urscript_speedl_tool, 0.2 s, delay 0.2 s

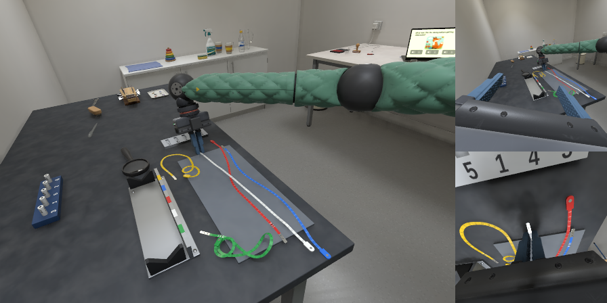R -126 411 687, 15 95 -26, 87 0 50, 6. L -112 157 33, -20 7 98, 92 37 16, 110. Base. Camera 426, -4 52 85, 100 8 0

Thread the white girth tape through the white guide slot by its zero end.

speedl(in_tool([-0.013, 0.000, -0.042, -0.03, 0.00, -0.07]), a=5) # right
rq_move(255) # right
speedl(in_tool([0.000, 0.000, 0.000, 0.00, 0.00, 0.00]), a=5) # left
rq_move(0) # left
set_base([0.000, 0.000, 0.00])
